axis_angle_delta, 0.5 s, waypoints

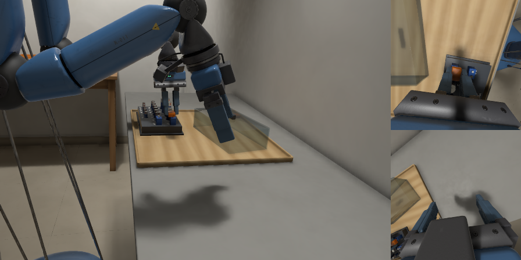R 472 -221 938, 41 -1 -91, -29 -95 -12, 94. L 425 162 855, 6 -19 -98, -100 0 -6, 21. Base. Camera 272 -781 1121, 23 92 -32, 97 -22 7

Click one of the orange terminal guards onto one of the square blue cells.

right position: 0.0 0.0 0.0
left position: 0.5 -0.5 -0.4; rotation: -0.57 -0.82 0.00 2.0; gripper: 0.0
base: 0.0 0.0 0.0
